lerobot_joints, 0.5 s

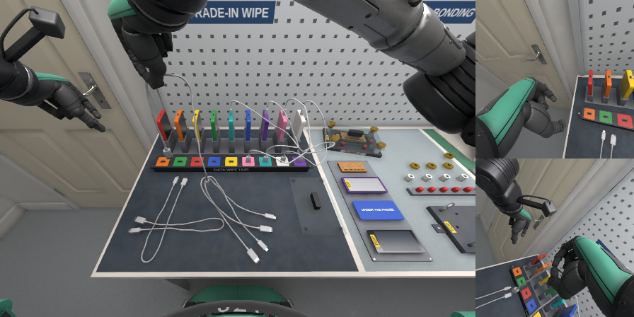R joints 101 16 -67 113 59 -80 57, 403 144 364, 24 20 -95, 74 60 31, 0, tips 17 38 107, 20 52 108, 6 45 64, -10 42 58, -22 41 52. L joints 112 89 -91 131 67 -79 83, 448 321 254, 17 -23 -96, -82 -58 0, 26, tips 15 -18 124, 15 -76 125, 7 -44 74, -10 -40 66, -21 -39 59. Torso joints 286. Base. Head 0 43. Camera 118 0 489, 67 0 -74, 0 -100 0
{"right_j1.pos": 101.0, "right_j2.pos": 16.0, "right_j3.pos": -67.4, "right_j4.pos": 113.0, "right_j5.pos": 58.8, "right_j6.pos": -79.7, "right_j7.pos": 57.4, "right_grip.pos": 0, "right_thumb_x.pos": 17.4, "right_thumb_y.pos": 38.0, "right_thumb_z.pos": 106.7, "right_index_x.pos": 19.6, "right_index_y.pos": 51.8, "right_index_z.pos": 107.8, "right_middle_x.pos": 6.5, "right_middle_y.pos": 44.7, "right_middle_z.pos": 64.4, "right_ring_x.pos": -10.2, "right_ring_y.pos": 42.4, "right_ring_z.pos": 57.5, "right_little_x.pos": -21.6, "right_little_y.pos": 41.1, "right_little_z.pos": 52.4, "left_j1.pos": 111.6, "left_j2.pos": 89.1, "left_j3.pos": -91.2, "left_j4.pos": 130.7, "left_j5.pos": 67.0, "left_j6.pos": -79.2, "left_j7.pos": 83.2, "left_grip.pos": 27, "left_thumb_x.pos": 14.7, "left_thumb_y.pos": -18.4, "left_thumb_z.pos": 124.5, "left_index_x.pos": 15.3, "left_index_y.pos": -75.5, "left_index_z.pos": 125.5, "left_middle_x.pos": 6.5, "left_middle_y.pos": -43.7, "left_middle_z.pos": 74.2, "left_ring_x.pos": -10.0, "left_ring_y.pos": -40.0, "left_ring_z.pos": 66.2, "left_little_x.pos": -21.2, "left_little_y.pos": -39.1, "left_little_z.pos": 59.2, "t1.pos": 285.7, "forward.pos": 0.0, "left.pos": 0.0, "turn_left.pos": 0.0, "pan.pos": 0.0, "tilt.pos": 43.3}

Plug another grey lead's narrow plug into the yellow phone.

{"right_j1.pos": 98.5, "right_j2.pos": 12.1, "right_j3.pos": -71.9, "right_j4.pos": 105.7, "right_j5.pos": 62.2, "right_j6.pos": -77.9, "right_j7.pos": 52.9, "right_grip.pos": 0, "right_thumb_x.pos": 18.1, "right_thumb_y.pos": 41.6, "right_thumb_z.pos": 104.8, "right_index_x.pos": 19.9, "right_index_y.pos": 48.6, "right_index_z.pos": 105.9, "right_middle_x.pos": 6.5, "right_middle_y.pos": 44.8, "right_middle_z.pos": 64.4, "right_ring_x.pos": -10.5, "right_ring_y.pos": 41.8, "right_ring_z.pos": 57.2, "right_little_x.pos": -21.2, "right_little_y.pos": 40.9, "right_little_z.pos": 52.7, "left_j1.pos": 111.6, "left_j2.pos": 89.1, "left_j3.pos": -91.2, "left_j4.pos": 130.7, "left_j5.pos": 67.1, "left_j6.pos": -79.3, "left_j7.pos": 83.2, "left_grip.pos": 27, "left_thumb_x.pos": 14.8, "left_thumb_y.pos": -18.7, "left_thumb_z.pos": 124.4, "left_index_x.pos": 15.0, "left_index_y.pos": -75.0, "left_index_z.pos": 125.4, "left_middle_x.pos": 6.5, "left_middle_y.pos": -43.7, "left_middle_z.pos": 74.0, "left_ring_x.pos": -10.1, "left_ring_y.pos": -39.9, "left_ring_z.pos": 66.2, "left_little_x.pos": -21.6, "left_little_y.pos": -39.3, "left_little_z.pos": 58.5, "t1.pos": 285.3, "forward.pos": 0.0, "left.pos": 0.0, "turn_left.pos": 0.0, "pan.pos": 0.0, "tilt.pos": 43.3}
